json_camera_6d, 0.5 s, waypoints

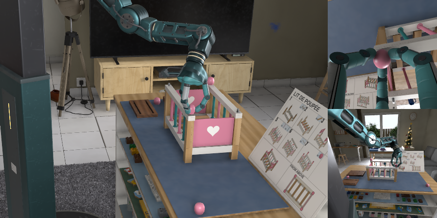R 90 -3 1627, -4 93 36, 47 -30 83, 24, tips 0 -21 151, 17 10 151, -17 10 151. Base. Camera 795, 4 -93 -36
{"arm": {"position": [0.090, -0.003, 1.627], "rotation": [-0.880, -0.202, 0.430, 0.474, -0.305, 0.826], "gripper": 0.024, "thumb": [0.000, -0.021, 0.151], "index": [0.017, 0.010, 0.151], "middle": [-0.017, 0.010, 0.151]}, "base": [0.000, 0.000, 0.000]}

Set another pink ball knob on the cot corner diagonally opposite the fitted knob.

{"arm": {"position": [0.089, -0.003, 1.629], "rotation": [-0.615, -0.310, 0.725, 0.788, -0.191, 0.586], "gripper": 0.010, "thumb": [0.000, -0.013, 0.148], "index": [0.008, 0.001, 0.146], "middle": [-0.009, 0.002, 0.146]}, "base": [0.000, 0.000, 0.000]}
